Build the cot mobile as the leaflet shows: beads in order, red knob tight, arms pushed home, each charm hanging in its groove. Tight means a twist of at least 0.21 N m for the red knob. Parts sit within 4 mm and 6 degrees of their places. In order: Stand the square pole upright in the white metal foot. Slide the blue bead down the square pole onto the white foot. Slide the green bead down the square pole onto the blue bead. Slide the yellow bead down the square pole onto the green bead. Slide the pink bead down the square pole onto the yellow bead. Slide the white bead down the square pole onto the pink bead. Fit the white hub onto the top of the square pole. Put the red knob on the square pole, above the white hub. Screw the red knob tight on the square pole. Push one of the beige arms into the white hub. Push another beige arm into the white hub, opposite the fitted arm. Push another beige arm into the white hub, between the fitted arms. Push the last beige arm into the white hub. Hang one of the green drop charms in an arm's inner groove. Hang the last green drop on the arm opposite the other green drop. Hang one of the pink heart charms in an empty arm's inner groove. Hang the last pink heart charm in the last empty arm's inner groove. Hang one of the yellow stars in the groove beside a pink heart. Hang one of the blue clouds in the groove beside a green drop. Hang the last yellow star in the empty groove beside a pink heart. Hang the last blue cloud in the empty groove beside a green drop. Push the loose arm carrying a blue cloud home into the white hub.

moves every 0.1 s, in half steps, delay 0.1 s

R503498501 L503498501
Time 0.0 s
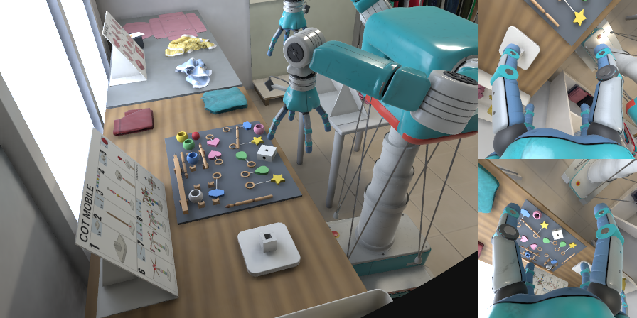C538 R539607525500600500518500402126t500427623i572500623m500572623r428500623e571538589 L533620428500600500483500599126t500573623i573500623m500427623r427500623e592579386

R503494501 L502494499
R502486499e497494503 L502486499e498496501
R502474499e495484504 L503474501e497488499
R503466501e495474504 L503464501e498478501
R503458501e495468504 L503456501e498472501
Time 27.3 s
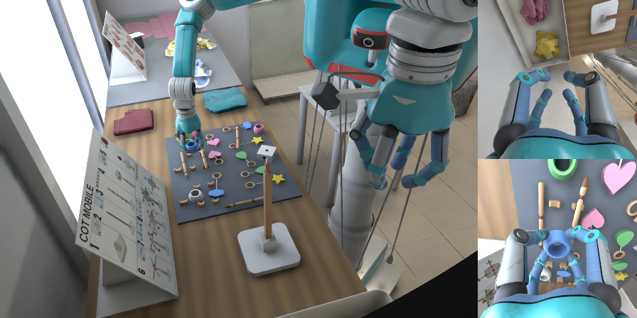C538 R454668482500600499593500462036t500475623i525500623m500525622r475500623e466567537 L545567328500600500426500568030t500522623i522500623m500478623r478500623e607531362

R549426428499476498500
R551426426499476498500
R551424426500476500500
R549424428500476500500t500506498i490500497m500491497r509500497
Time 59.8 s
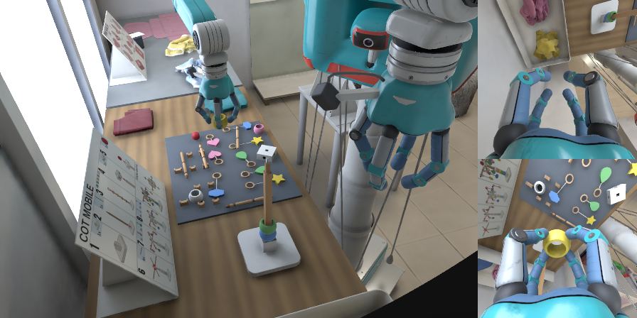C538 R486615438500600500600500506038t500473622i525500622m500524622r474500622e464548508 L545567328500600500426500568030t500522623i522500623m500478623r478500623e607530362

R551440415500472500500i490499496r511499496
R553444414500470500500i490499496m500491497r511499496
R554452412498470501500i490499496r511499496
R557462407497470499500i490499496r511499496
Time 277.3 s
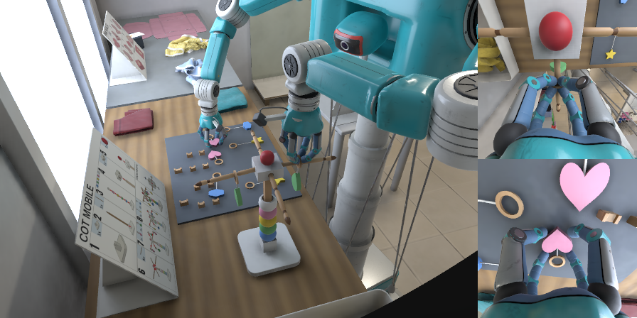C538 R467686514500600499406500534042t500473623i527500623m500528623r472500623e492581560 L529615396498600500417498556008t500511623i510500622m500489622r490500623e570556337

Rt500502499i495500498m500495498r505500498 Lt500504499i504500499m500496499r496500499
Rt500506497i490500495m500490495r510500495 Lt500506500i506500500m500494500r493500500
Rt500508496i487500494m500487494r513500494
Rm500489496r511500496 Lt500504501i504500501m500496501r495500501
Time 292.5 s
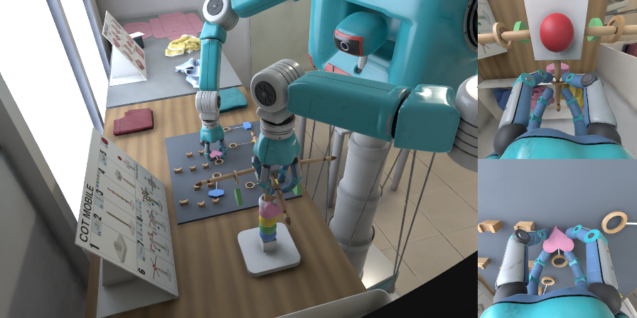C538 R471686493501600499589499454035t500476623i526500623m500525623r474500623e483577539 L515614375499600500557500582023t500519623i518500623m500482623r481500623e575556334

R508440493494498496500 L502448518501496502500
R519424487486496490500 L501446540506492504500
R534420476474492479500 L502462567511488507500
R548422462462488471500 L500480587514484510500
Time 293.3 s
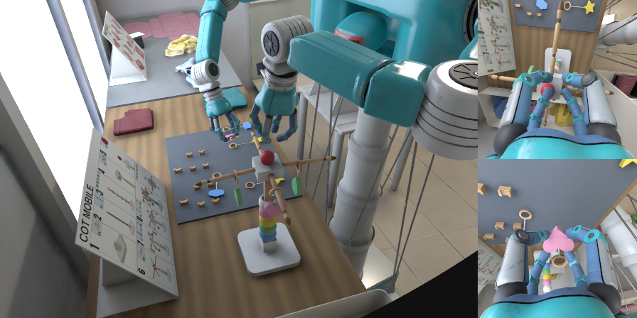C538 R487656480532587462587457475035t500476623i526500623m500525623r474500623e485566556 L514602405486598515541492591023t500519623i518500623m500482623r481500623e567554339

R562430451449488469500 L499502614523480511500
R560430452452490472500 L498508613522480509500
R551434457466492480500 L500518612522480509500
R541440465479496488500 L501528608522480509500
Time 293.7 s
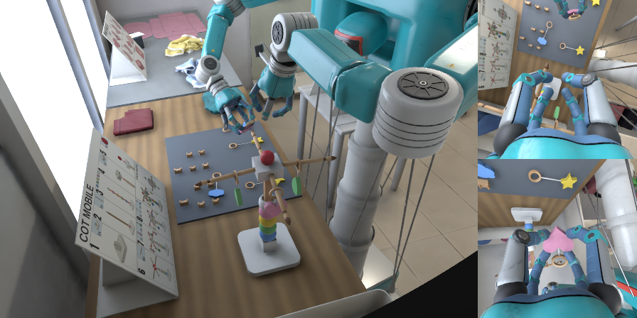C538 R500641469553559439576434502035t500476623i526500623m500525623r474500623e490573562 L513604430476593528528478594023t500519623i518500623m500482623r481500623e558560349

R527450474489498493500 L501532595522482507500
R518466483 L502530580519484506500
R508480493 L500524557514488504500
L500514538510492503500
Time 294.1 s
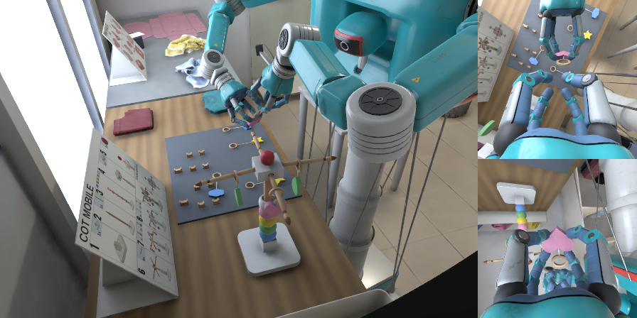C538 R505631464556553436573432508035t500476623i526500623m500525623r474500623e490573562 L513611450467586538517465592023t500519623i518500623m500482623r481500623e553571360

R502498499 L502506518
hold
hold
hold
hold
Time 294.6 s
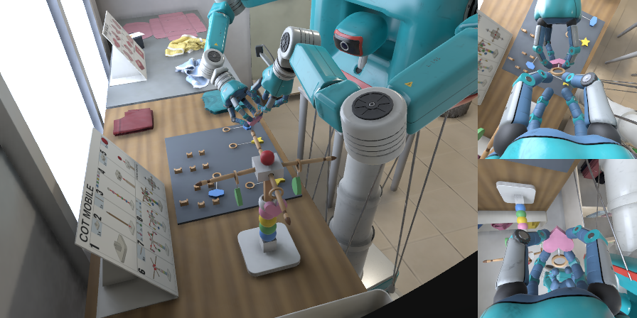C538 R505631463556553436573432508035t500476623i526500623m500525623r474500623e490572562 L513612453466585540515463592023t500519623i518500623m500482623r481500623e552575363

L496510506504504499500
Ri486499494m501488496r512499496 L491522510505506496500
Ri485499494m501488496r512499496 L489526512504506494500
Ri485499494m501488496r512499496 L489526512504504494500
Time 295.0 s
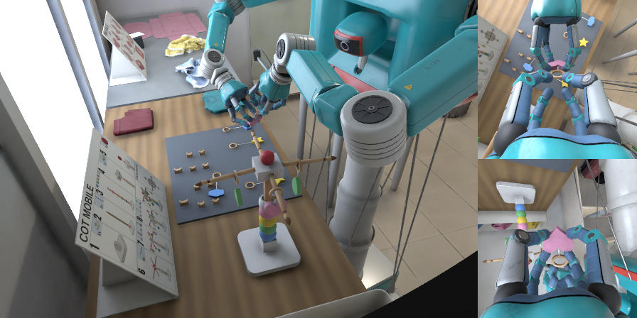C538 R505631463556553436573432508035t500476623i526500623m500525623r474500623e490572562 L512616455469585543517460590023t500519623i518500623m500482623r481500623e552577364

Ri486499494m501488495r512499495 L493522511
Ri486499494m501488495r512499495 L497516510
Ri486499494m501488495r512499496
Ri486499494m501489496r512499496 L501500502
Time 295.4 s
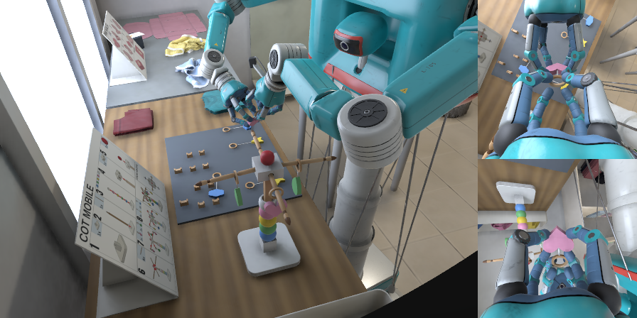C538 R505631463556553436573432508035t500476623i526500623m500524622r475500622e490572562 L510620457471585545517459589023t500519623i518500623m500482623r481500623e552579366

Rt500508497i487499496m502491497r509499497
Rt500507498i490499497m502493498r507499498
Ri489499497m502493498r507499498 Lt500496500i496500500m500503500r504500500
Ri488499496m502493498r507499498 Lt500495500m500504500
Rt500507497i488499496m502493497r508499498 Lt500495500i496500500r505500500
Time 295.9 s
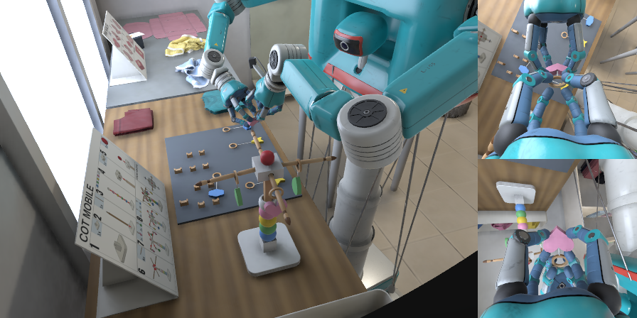C538 R505631464556553436573432508036t500476623i526500623m500525623r474500623e490572562 L510620457471585545517459589021t500517623i517500623m500483623r483500623e552580366

Ri489499496m502492497r508499498 Lt500495500i495500500m500504500r505500500
Ri489499496m502492497r508499497 Lm500504500r504500500
Ri489499495m502492497r508499497 Lt500496498i495500498m500505498r505500498
Ri489499496m502492498r508499498 Lt500499500i498500500m500502500r502500500
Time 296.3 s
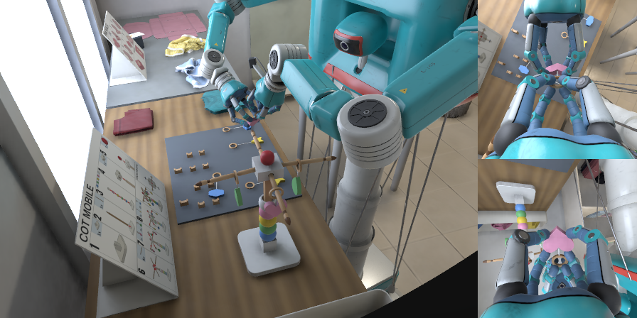C538 R505631463556553436573432508036t500476623i526500623m500525623r474500623e490572562 L510620457471585545517459589011t500512623i512500623m500487623r488500623e552580366

Ri489499496m502492497r508499497
Ri489499496m502492497r508499497 Lt500498499i498500499m500502499r503500499
Ri489499496m502492497r508499497 Lt500494497i493500496m500507496r508500496
Ri488499496m502492497r508499497 Lt500495498i494500497m500506497r506500497
Rt500505498i491499497m501494498r506499498 Li496500498m500504498
Rt500502499i497500499m500498499r502500499
Rt500499500i501500500m500501500r499500500 Lt500497498i497500499r504500498
Rt500498500i502500500m500502500r498500500 Li498500499m500503499r503500498
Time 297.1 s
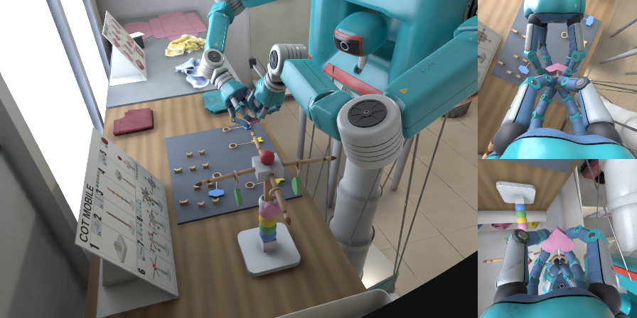C538 R505631463556553436573432508037t500475623i527500623m500526623r473500623e490572562 L510620457471585545517459589007t500510623i510500622m500490622r490500622e552580366

Rt500497500i503500500m500503500r497500500 Lt500498499i498500500m500502500r502500499
Rt500496500i504500500m500504500r496500500
Rt500492500i507500500m500508500r493500500 Li497500499m500503499r504500499
Ri505500500m500506500r495500500 Lr503500499
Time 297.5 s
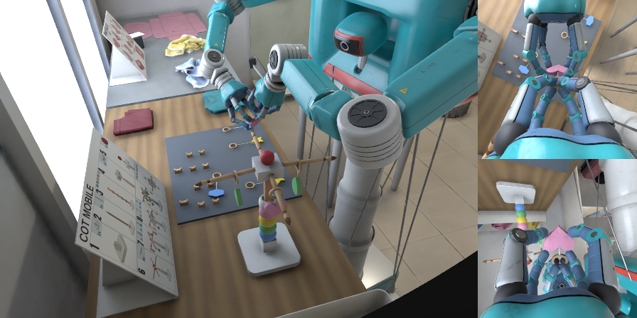C538 R505631463556553436573432508044t500471623i530500623m500529623r470500623e490572562 L510620457471585545517459589007t500510623i510500623m500489623r490500622e552580366

Lt500498499i499500499m500502499r502500499
Lt500499499m500501499r501500499
Rr499500500 Li500500499
Li501500500m500500499r501500500
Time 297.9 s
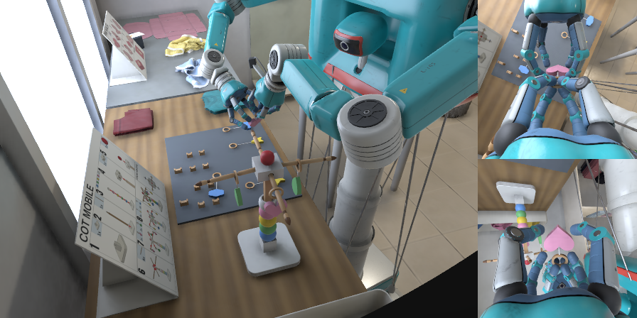C538 R505631464556553436573432508055t500466623i534500623m500534623r466500623e490572562 L510620457471585545517459589008t500510623i511500623m500489623r489500623e552580366

R501496502 Lt500498499i499500499m500502499r502500499
R494490508 Lt500496498i495500498m500504498r505500497
R487484517 L500498500500502500500i494500498m500506498r506500497
R481478525 L497496492493506498500t500495498i494500498r506500497
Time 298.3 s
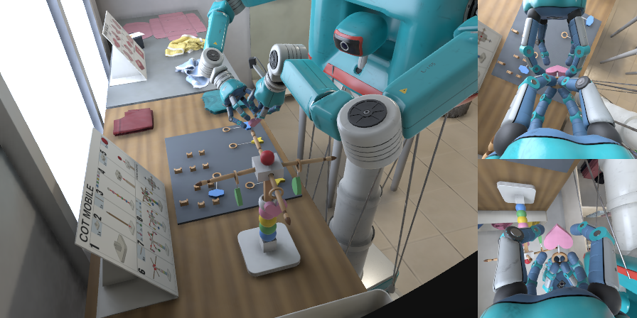C538 R504630465556553436573432508055t500466623i534500623m500534623r466500623e490572563 L510620457471585545517459589007t500510622i510500622m500489622r490500622e552580366

R478474529 L494492483486512496500
R481478524 L488490472478520491500t500496498i496500498r505500498
R485484518 L484490461468528488500t500497498i497500498m500504498r504500498
R493490511 L482486453462534488500t500498499i498500499m500502499r503500499
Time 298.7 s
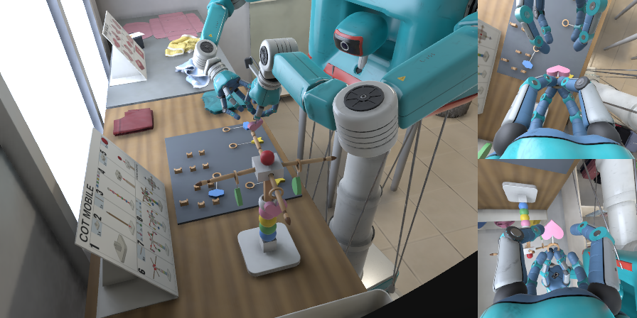C538 R500626470556553436573432507055t500466623i534500623m500534623r465500623e491568567 L508619452480591536526470592006t500509622i510500622m500490622r490500622e550574367

L479486452459538486500t500499499i499500499m500501499r502500499
L483486455461534486500
R502498499 L486488460466528488500
L490492472476522491500t500497499i498500499m501503499r503500499
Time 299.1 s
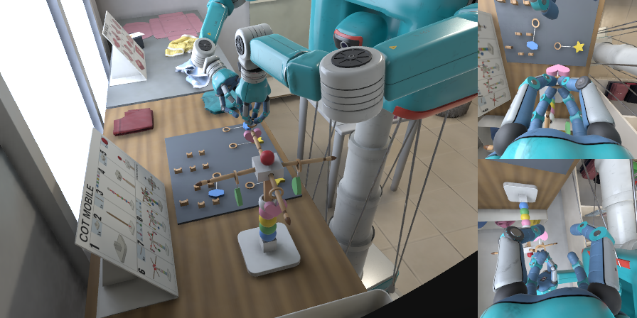C538 R499625471556553436573432508055t500466623i534500623m500534623r465500623e492567568 L504617441496599511548493587007t500510622i510500622m500489622r490500622e544561372

L494494481484514495500t500496498i496500498m501505497r505500497
L497494491491506499500t500495498i495500498m501506497r506500497
Lt500496498
Lm501504498r505500498
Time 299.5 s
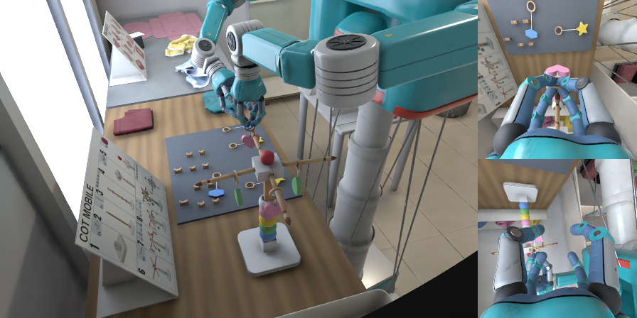C538 R499625471556553436573432508055t500466623i534500623m500534623r465500623e492567568 L503617437500600500556500583006t500509622i510500622m500490622r490500622e542557376

L501498502500500500500i496500498m501504498
Lr504500498
L503498501t500497499i497500499m501503499
L504498499i498500499m501503499
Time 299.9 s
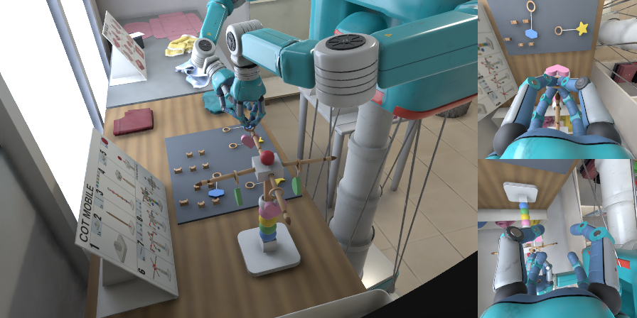C538 R499625471556553436573432508055t500466623i534500623m500534623r465500623e492567568 L502617437500600500556500583006t500509622i510500622m500490622r490500622e542557376

L504496488503500501500m501503499r503500499
L507496477t500498499m501502499
L511494464503500501500i499500499m501502499r502500499
L512494456503500501500t500499499m501501500r502500499
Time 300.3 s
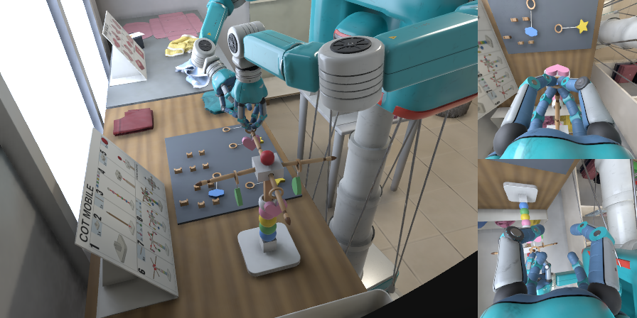C538 R499625471556553436573432508055t500466623i534500623m500534623r465500623e492567568 L503617434499600502556499583007t500510623i510500622m500490622r490500623e543557373

L513494451i500501500m501500500r501500499
L512494449m501500500
L512494449t500498499i498500500m501502499r502500499
L512494449t500497499i496500499m501504498r504501499
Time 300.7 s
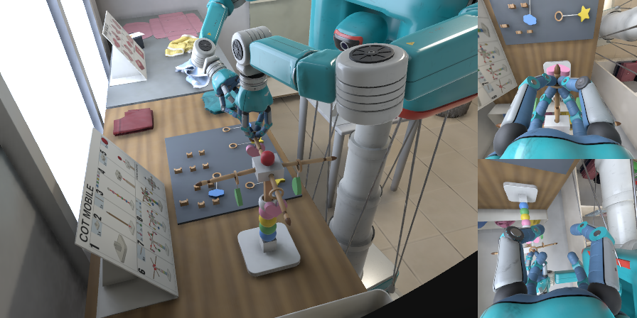C538 R499625471556553436573432508055t500466623i534500623m500534623r465500623e492567568 L506616423498600503556499583008t500510623i511500623m500489623r489500622e547557363

L513496447i495500498r505500498
L513496451
L510498463t500498499i498500498m500503499r504500498
L506498475i499500499m500502499r502500499
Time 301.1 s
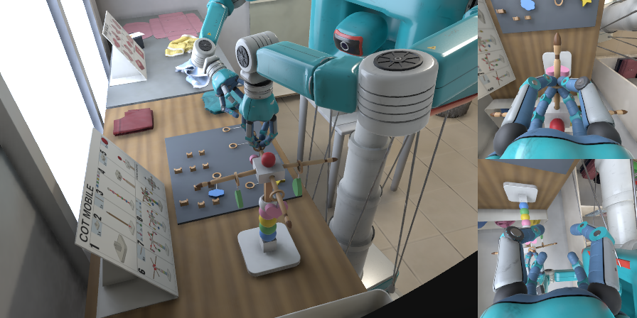C538 R499625471556553436573432508055t500466623i534500623m500534623r465500623e492567568 L508615412498600503556499583007t500510623i510500623m500489622r490500622e553555354

Lt500499500m500501500
Li499500500r501500500
L503498501m499500500
Lt500499499i500501500
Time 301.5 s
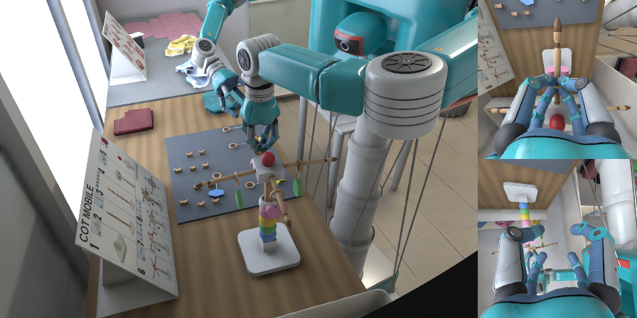C538 R499625471556553436573432508055t500466623i534500623m500534623r465500623e492567568 L508615410499600503556499583008t500510623i511500623m500489623r489500623e554555352

Lr501500499
hold
Lm500499500
Lm499500500
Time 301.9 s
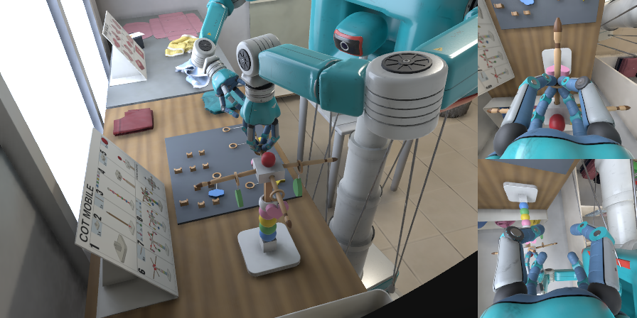C538 R499625471556553436573432508055t500466623i534500623m500534623r465500623e492567568 L508615410499600503556499583008t500510623i511500623m500489623r489500623e554555352

Lr501500500
Lt500500501r500500501
Lt500502500i502500500m500499500r498500500
Lt500503500i503500500m500497500r497500500
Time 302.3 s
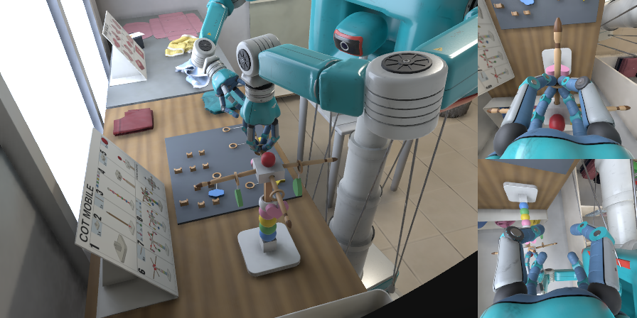C538 R499625471556553436573432508055t500466623i534500623m500534623r465500623e492567568 L508615410499600503556499583009t500511623i511500623m500488623r489500623e554555352

Lt500504499i505500500m500496500r496500499
Lt500506500i506500500m500494500r494500500
Lt500505500
Lt500504500
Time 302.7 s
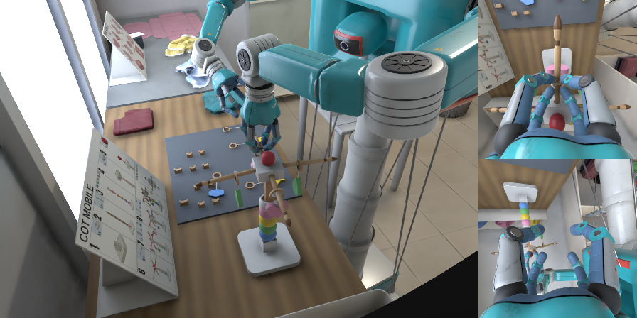C538 R499625471556553436573432508055t500466623i534500623m500534623r465500623e492567568 L508615410499600503556499583018t500516623i516500623m500484623r484500623e554555352

Lt500502500
Li501500500
hold
hold
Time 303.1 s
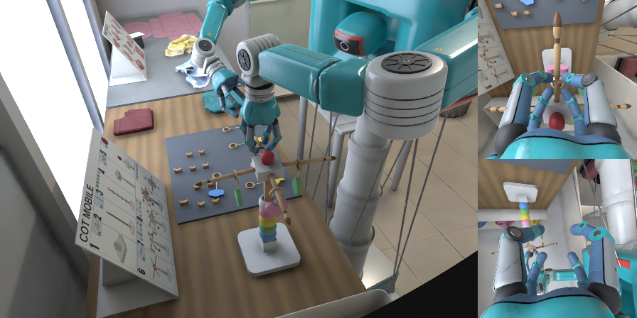C538 R499625471556553436573432508055t500466623i534500623m500534623r465500623e492567568 L508615410499600503556499583023t500519623i518500623m500482623r482500623e554555352

hold
hold
hold
hold
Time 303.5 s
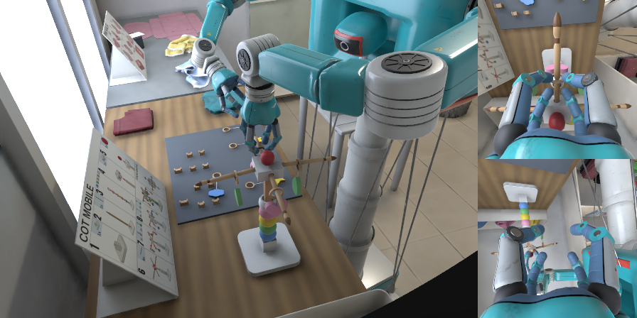C538 R499625471556553436573432508055t500466623i534500623m500534623r465500623e492567568 L508615410499600503556499583024t500519623i518500623m500482623r482500623e554555352

hold
hold
hold
R509514497503500501500t500498500i502500500m500502500r498500500 L502486499
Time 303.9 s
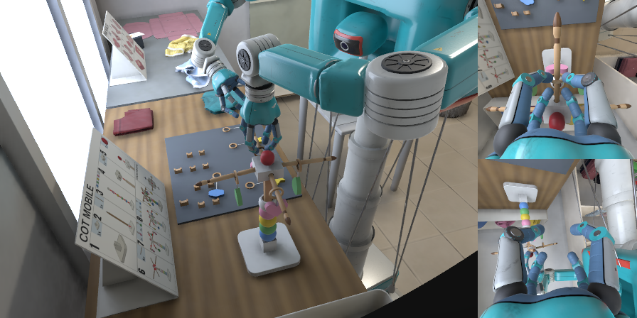C538 R499625471556553436573432508055t500466623i534500623m500534623r465500623e492567568 L508615410499600503556499583024t500519623i518500623m500482623r482500623e554555352

R517532494506502504500 L502472499
R526552489513504508500m500502500 L501462502
R535570486521504512500 L501458502
R542584481529506516500 L503462501
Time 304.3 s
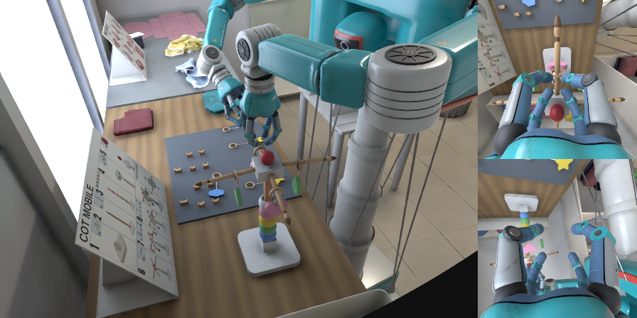C538 R503635469553560439576435501059t500464623i536500623m500536623r464500623e491569565 L508609410499600503556499583024t500519623i518500623m500482623r482500623e554553352

R545590478534510520500 L502472499
R542580479538510523500 L502484499
R533562486536508524500
R532554489535508522500e485518425
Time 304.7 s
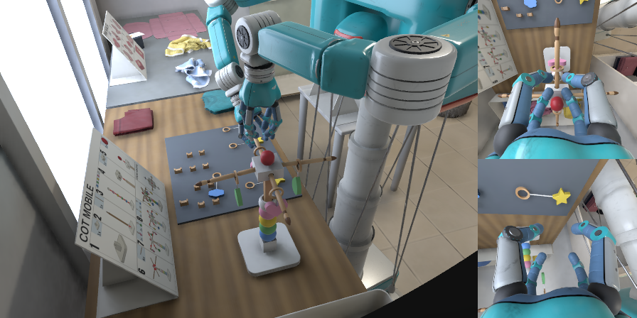C538 R512654465539580455584449481059t500464623i536500623m500536623r464500623e484569550 L508604409499600503556499583024t500519623i518500623m500482623r482500623e554550352

R537560485543512526500e508568436
R542562481548518534500e519586420
R539548478544518536500
R535532478536516532500
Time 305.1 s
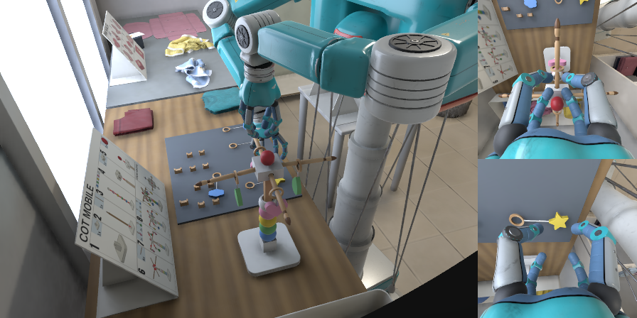C538 R520668462517596480589476461059t500464623i536500623m500536623r464500623e483579533 L508604410499600503556499583024t500519623i518500623m500482623r482500623e554549352

R526520485527512524500
R519512494518508517500
R510504499510504509500
hold
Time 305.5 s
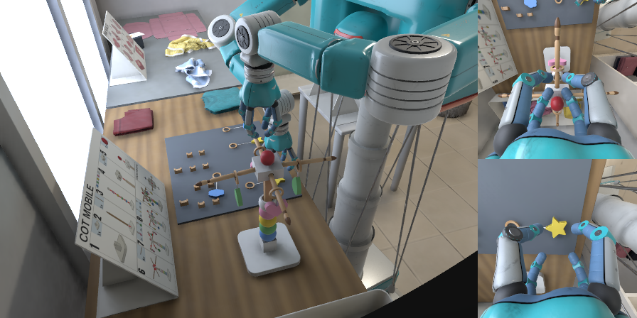C538 R525672459501600498588498452059t500464623i536500623m500536623r464500623e488588516 L508605410499600503556499583024t500519623i518500623m500482623r482500623e554549352

hold
R500516500
R500534500501500497500
R500546500502502499500e514522491
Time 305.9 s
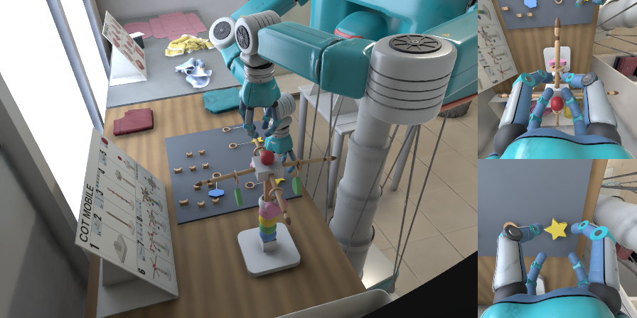C538 R525675459501600499587499451059t500464623i536500623m500536623r464500623e489589515 L508605410499600503556499583024t500519623i518500623m500482623r482500623e554549352

R500548500500502500500
R502540499
R500528500500500500500
R503514501
